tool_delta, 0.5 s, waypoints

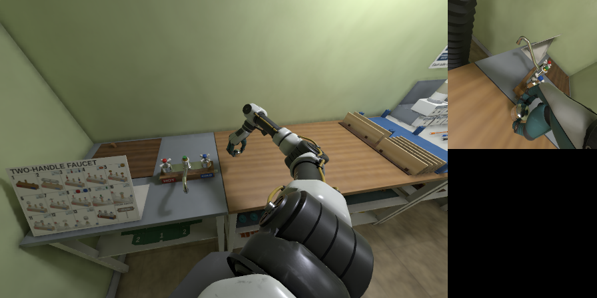R 67 551 578, 0 100 0, -93 0 -36, 32, tips 15 22 124, 24 69 126, 7 68 126, -10 41 61, -22 40 55. Base. Head -48 42. Camera 689, 0 67 74, 100 0 0

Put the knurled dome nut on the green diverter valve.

R473620465500500489485t501507499i499498499m500497499r500499501l501500501 B500500500 E501500
